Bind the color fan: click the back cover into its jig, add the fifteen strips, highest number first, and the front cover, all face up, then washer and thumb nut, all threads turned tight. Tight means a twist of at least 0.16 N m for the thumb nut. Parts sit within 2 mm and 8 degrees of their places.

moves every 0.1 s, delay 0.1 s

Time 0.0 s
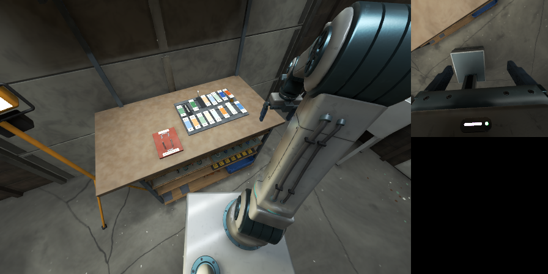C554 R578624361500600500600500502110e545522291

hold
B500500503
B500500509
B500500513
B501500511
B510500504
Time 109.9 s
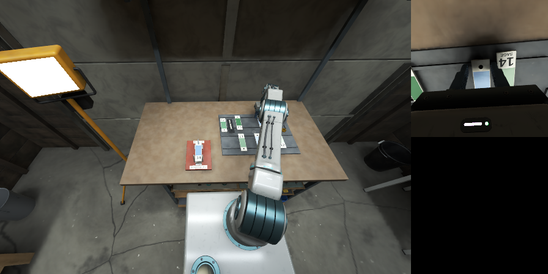C554 R597696432500600502600500503045e567605354

hold
hold
hold
R500496499500500500494
R500490499
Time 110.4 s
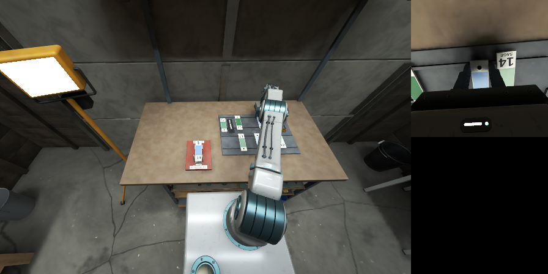C554 R597696432500600502600500503035e567605354

R497480498
R491471495499500501500
R480470488
R467477479
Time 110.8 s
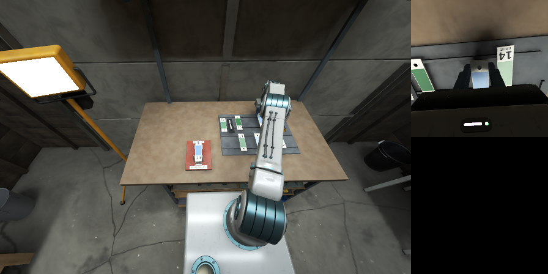C554 R594686430500600502600500502035e564593353

R456485473499500501500
R451489471
R451491470498500501500
R452492469
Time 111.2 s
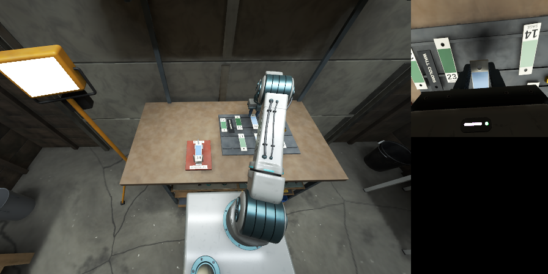C554 R575681419499600501600501502035e554572349

R452492469498500501500
R452492470
R452492471498500501500
R452492470
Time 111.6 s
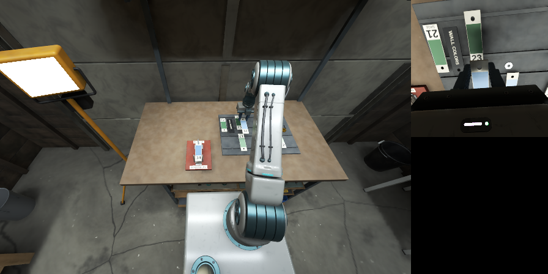C554 R559678408498600500600502502035e546562344

R453492470499500501500
R453491470499500502500
R453491470
R452492470498500501500
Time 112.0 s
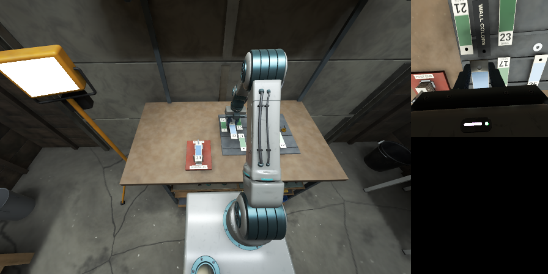C554 R537674395496600498600504502035e534550336

R452492470
R452492471498500501500
R453494471
R453498470499500501500
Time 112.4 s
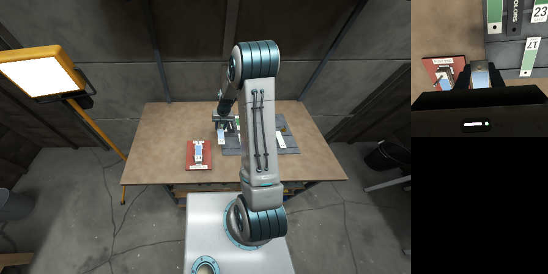C554 R520671385496600497600504502035e527545331

R452501469499500501500e474493485
R452503470e474495487
R456505472499499501500e476498489
R462505477499500501500
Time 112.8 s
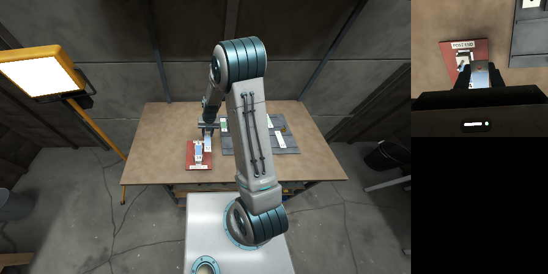C554 R499672372495600496600505502035e515541324

R471503482499500501500
R480501488
R489501493
hold
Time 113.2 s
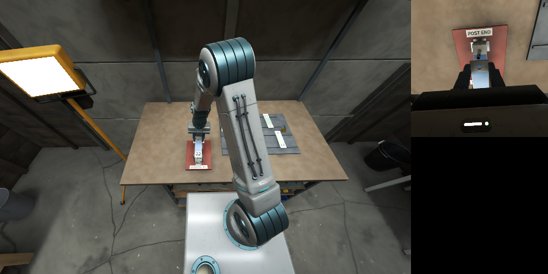C554 R490673366494600495600506502035e510541322

R499500499
hold
hold
R502501506
R503502512
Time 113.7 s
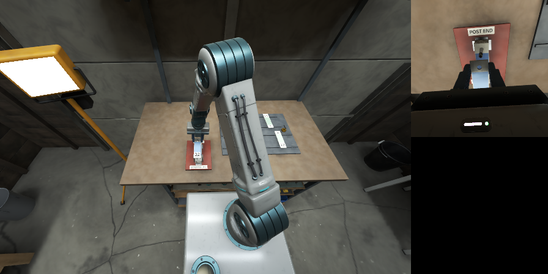C554 R490673366494600495600506502035e510541322

R503503512
R501503508
R500504503
R500506502
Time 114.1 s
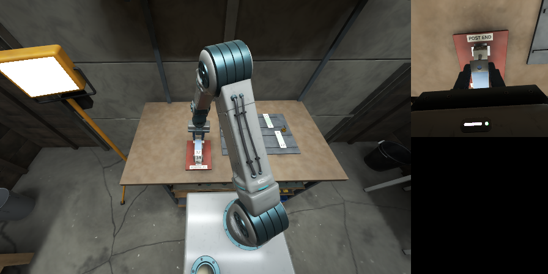C554 R490674370494600495600506502035e510543324

R500510501
R500514501
R500518500
R500520500501500500500
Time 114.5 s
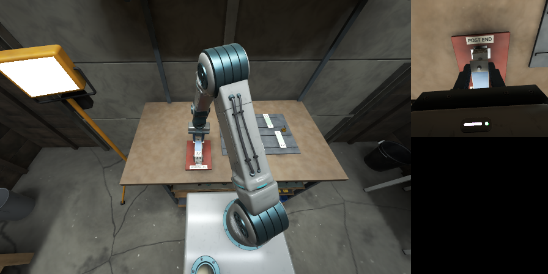C554 R490680370494600495600506502035e509547328

R500520500503500497500
R500516500506500495500
R500511499506500495500
R500506499504500496500
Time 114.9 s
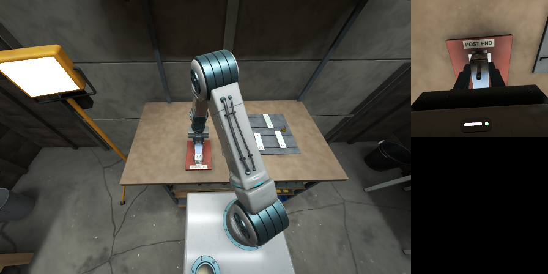C554 R490686370499600501600501502035e503550328

hold
hold
hold
R500501500500500500510
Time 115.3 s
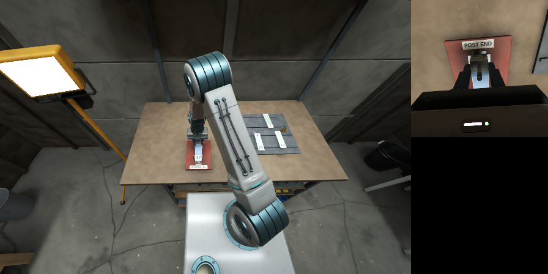C554 R490687370501600502600499502035e501550328

hold
hold
hold
R500496501
R500490503
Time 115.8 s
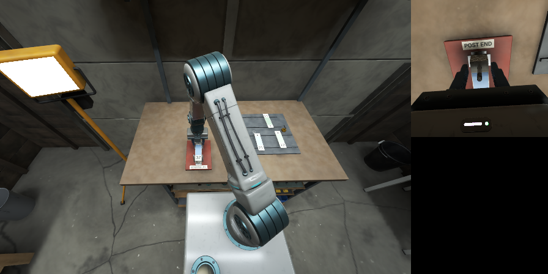C554 R490687370501600502600499502045e501550327

R500479506
R501469509
R511467509
R528473507
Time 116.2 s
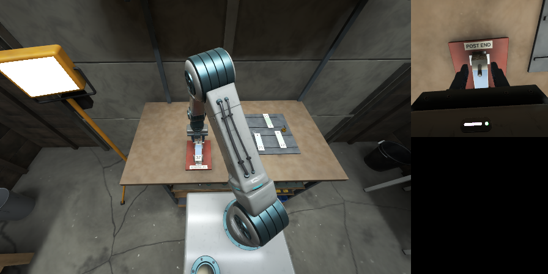C554 R491678373501600502600499502045e504545323

R545483504
R553491501499500500500
R555498500
R555503502
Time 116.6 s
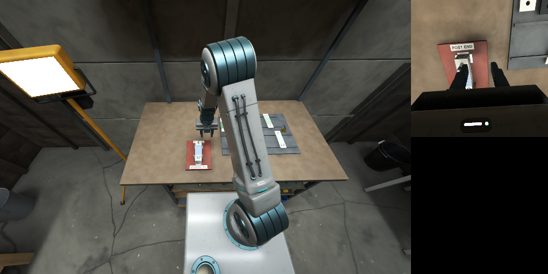C554 R508671374501600502600499503045e516540323

R555507505
R555509507
R555510508499500500500
R554510508
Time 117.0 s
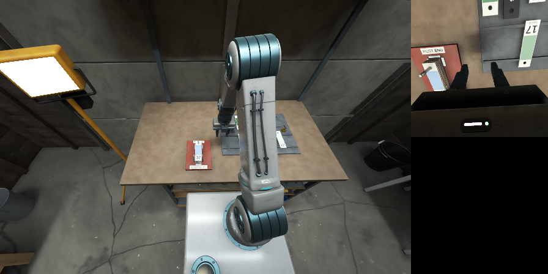C554 R530674376501600501600499502045e529542328

R554510508
R554510508
R555510508500501500500
R554510508
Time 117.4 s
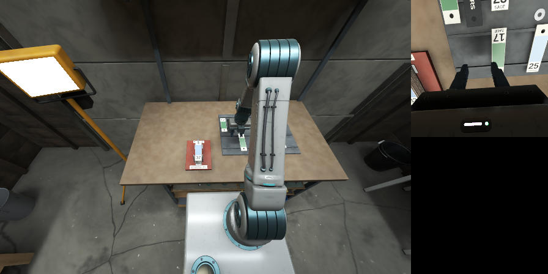C554 R552678379500600500600500503045e543546332

R554511508499500500500
R553513508
R549515508
R542515506
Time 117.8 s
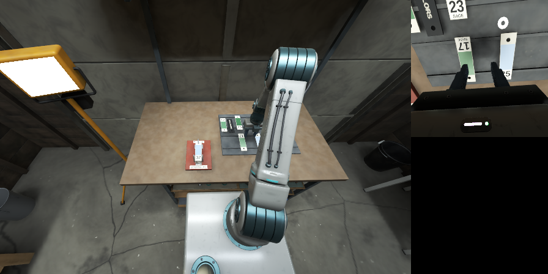C554 R573683382500600499600500502045e556553336

R531513505
R521509503
R512505502
hold
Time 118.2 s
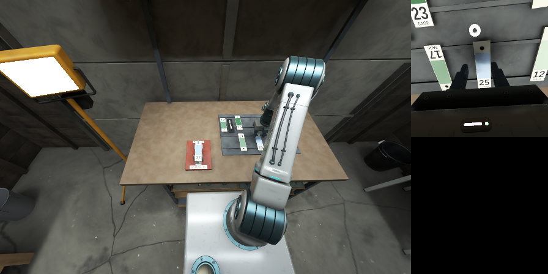C554 R585688383500600499600500502045e563558337

hold
hold
R499506507500501500500
R499512515
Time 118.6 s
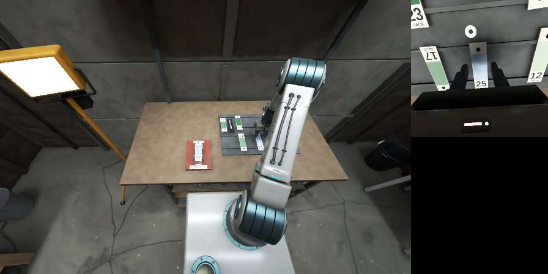C554 R586688384500600499600500502045e563558338

R499515518
R500513516
R500510510
R500508505
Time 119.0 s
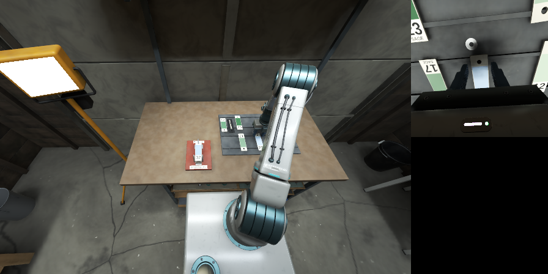C554 R586694390500600499600500502045e563565343

R500504502
hold
hold
hold
